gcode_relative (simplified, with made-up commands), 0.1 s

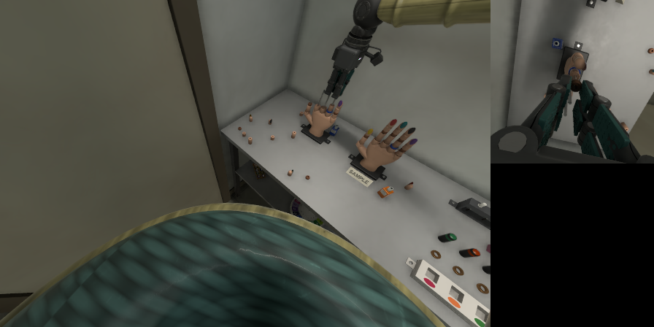R 776 -31 985, 0 0 -100, -92 39 0, 15. Camera 115 29 1367, 51 23 -83, 41 -91 0

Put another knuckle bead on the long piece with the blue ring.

G91 G1 X0.1 Y-0.4 Z-6.7 A0.0 B0.0 C0.0 S0.0
